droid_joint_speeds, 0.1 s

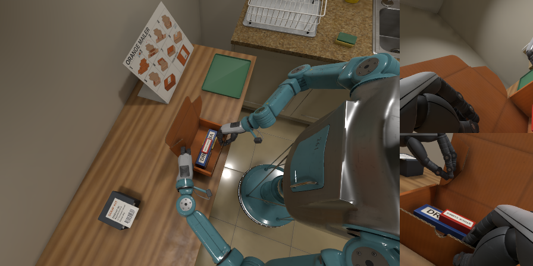R joints 30 34 -62 121 4 -64 80, 418 -38 951, 13 43 -90, 99 0 14, 0, tips 16 41 123, 20 53 125, 5 52 124. L joints 42 34 -49 80 128 -34 -82, 547 68 1022, 30 -64 -70, -30 64 -71, 0, tips 15 -41 124, 22 -51 125, 4 -48 124. Torso joints 406. Base. Camera 378 243 1762, 18 -34 -92, -94 -32 -7

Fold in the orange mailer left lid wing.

[0.00, 0.00, 0.00, 0.00, 0.00, 0.00, 0.00, 1.00, 0.000, 0.000, 0.000, 0.000, 0.000, 0.000, 0.000, 0.000, 0.000, 0.01, -0.02, -0.01, -0.03, -0.02, 0.05, 0.04, 1.00, 0.000, 0.000, 0.000, 0.000, 0.000, 0.000, 0.000, 0.000, 0.000, 0.000, 0.000, 0.000, 0.00]
